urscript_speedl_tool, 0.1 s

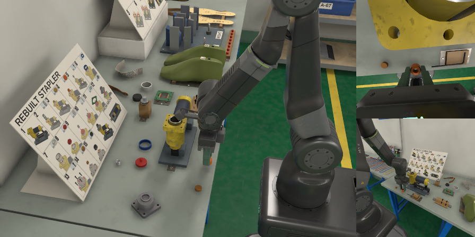R 94 831 856, 0 100 0, 21 0 98, 28. Base. Camera 1673, 0 62 78, 100 -1 0

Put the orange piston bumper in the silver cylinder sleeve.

speedl(in_tool([-0.070, 0.019, -0.196, 0.00, 0.00, 0.00]), a=5)
rq_move(195)
set_base([0.000, 0.000, 0.00])
